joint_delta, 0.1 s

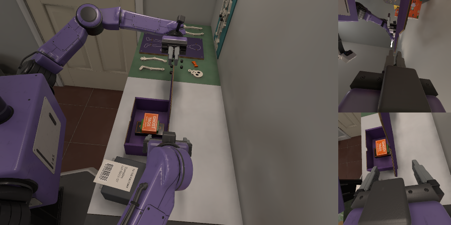R joints 126 64 75 115 -31 -67 -9, 482 -97 174, 20 68 -71, 96 -29 0, 94. L joints 127 36 39 64 76 -117 119, 563 175 257, -29 -96 0, 96 -29 2, 10. Torso joints 555. Base. Camera 380 -375 669, 21 60 -77, 97 -24 8

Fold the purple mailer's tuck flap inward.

R499502500502497504498500 B500500500
